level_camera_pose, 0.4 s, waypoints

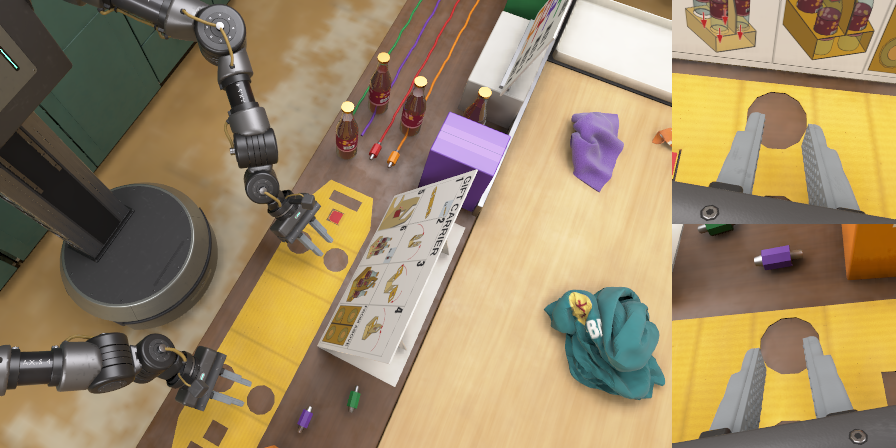R -202 1066 67, 71 67 -24, -32 0 -95, 30. L -37 1067 391, 61 67 -42, -57 0 -82, 30. Base. Camera 1125, 0 92 38, 100 1 0
R449766267571567476468500405030 L491767348561567458443500418030 B500500500

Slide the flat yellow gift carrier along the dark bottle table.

R453772265571567476468500405013 L494771346561567458443500418013
